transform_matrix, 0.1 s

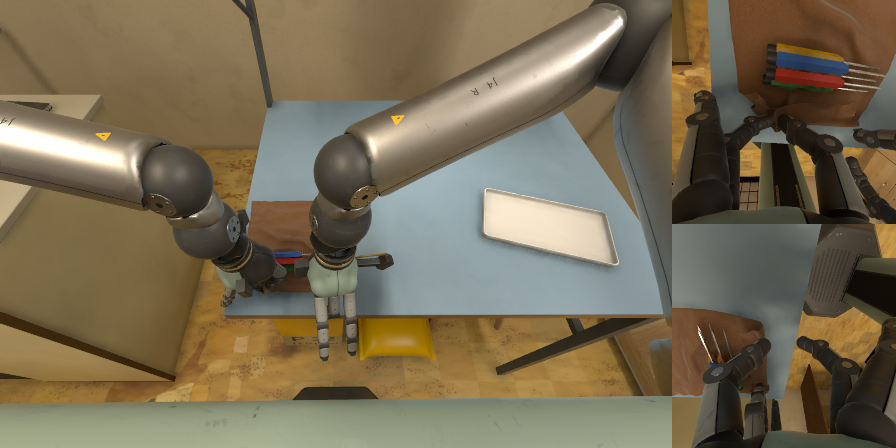R 338 14 40, -5 10 -99, -98 -18 3, 30, tips 0 -25 145, 23 102 129, 0 23 147, -23 102 129. L 368 127 31, 12 -13 -98, 11 -98 15, 0, tips 0 0 143, 23 -84 143, 0 -16 145, -23 -86 142. Base. Camera 127 0 575, 57 -1 -82, -1 -100 0
right matrix: 0.178 -0.983 -0.047 0.338 -0.979 -0.182 0.095 0.014 -0.102 0.029 -0.994 0.040; gripper: 0.030; thumb: 0.000 -0.025 0.145; index: 0.023 0.102 0.129; middle: 0.000 0.023 0.147; ring: -0.023 0.102 0.129
left matrix: 0.987 0.108 0.121 0.368 0.123 -0.983 -0.132 0.127 0.104 0.145 -0.984 0.031; gripper: 0.000; thumb: 0.000 0.000 0.143; index: 0.023 -0.084 0.143; middle: 0.000 -0.016 0.145; ring: -0.023 -0.086 0.142
base: 0.000 0.000 0.000

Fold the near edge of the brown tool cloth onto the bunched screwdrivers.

right matrix: 0.174 -0.984 -0.040 0.341 -0.979 -0.178 0.096 0.016 -0.101 0.023 -0.995 0.039; index: 0.023 0.101 0.130
left matrix: 0.987 0.108 0.121 0.368 0.123 -0.983 -0.133 0.127 0.104 0.146 -0.984 0.031; thumb: 0.000 -0.021 0.128; index: 0.023 -0.088 0.139; middle: 0.000 0.018 0.125; ring: -0.023 -0.089 0.139
